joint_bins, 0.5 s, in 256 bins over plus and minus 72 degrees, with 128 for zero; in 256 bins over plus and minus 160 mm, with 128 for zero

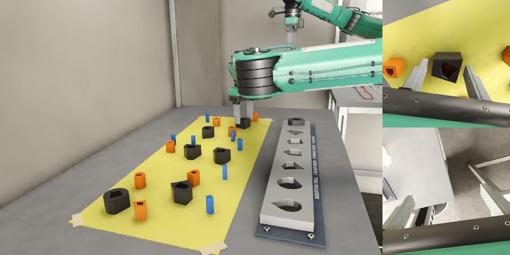R joints 116 65 -89 112 -70 108 -129, 480 -346 266, 0 0 -100, 0 -100 0, 110. L joints 85 17 -88 89 85 -91 -132, 594 0 33, 0 0 -100, 40 92 0, 60. Torso joints 565. Base. Camera 309 1012 326, 43 -86 -29, -90 -43 -5

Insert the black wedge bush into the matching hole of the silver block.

128 128 128 128 128 128 128 255 128 128 128 128 128 128 128 75 128 128 128 128
